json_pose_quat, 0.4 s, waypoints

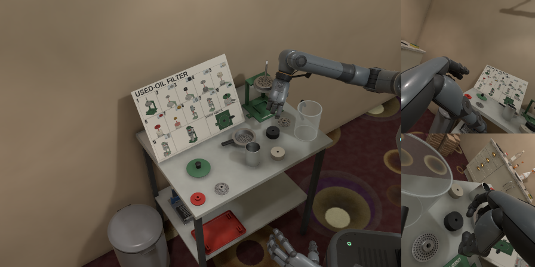R 519 -340 818, 14 0 -99, 23 97 4, 18, tips 17 23 107, 26 70 109, 6 43 75, -13 40 67. L 455 295 921, 23 -92 -31, -92 -10 -38, 96, tips 17 13 122, 29 -106 123, 6 -107 125, -18 -107 121. Base. Camera 558 924 1978, 15 -69 -71, -99 -16 -6
{"right": {"position": [0.519, -0.340, 0.818], "rotation": [0.069, 0.115, 0.991, 0.010], "gripper": 0.018, "thumb": [0.017, 0.023, 0.107], "index": [0.026, 0.070, 0.109], "middle": [0.006, 0.043, 0.075], "ring": [-0.013, 0.040, 0.067]}, "left": {"position": [0.455, 0.295, 0.921], "rotation": [0.261, 0.524, -0.617, 0.526], "gripper": 0.096, "thumb": [0.017, 0.013, 0.122], "index": [0.029, -0.106, 0.123], "middle": [0.006, -0.107, 0.125], "ring": [-0.018, -0.107, 0.121]}, "base": [0.000, 0.000, 0.000]}

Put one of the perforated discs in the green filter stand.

{"right": {"position": [0.627, -0.215, 0.822], "rotation": [-0.062, 0.279, 0.958, 0.010], "thumb": [0.017, 0.022, 0.107], "ring": [-0.013, 0.040, 0.066]}}
